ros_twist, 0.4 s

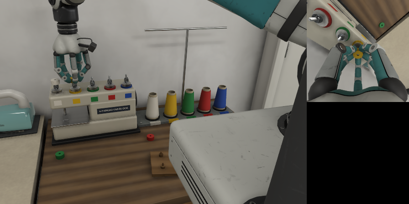R 676 375 227, 0 0 -100, 18 98 0, 21, tips 0 -18 146, 18 -6 146, 12 14 146, -10 16 147, -18 -5 147. Base. Camera -156 340 524, 86 -26 -44, -28 -96 2

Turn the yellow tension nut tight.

twist: {linear: {x: 0.000, y: 0.001, z: -0.001}, angular: {x: -0.01, y: 0.00, z: -1.99}}
gripper: {position: 0.006}
thumb: {thumb_x: 0.000, thumb_y: 0.000, thumb_z: 0.000}
index: {index_x: 0.003, index_y: 0.000, index_z: 0.000}
middle: {middle_x: 0.000, middle_y: 0.000, middle_z: 0.000}
ring: {ring_x: 0.000, ring_y: 0.000, ring_z: 0.000}
little: {little_x: 0.000, little_y: 0.000, little_z: 0.000}
cmd_vel: {linear: {x: 0.000, y: 0.000}, angular: {z: 0.000}}
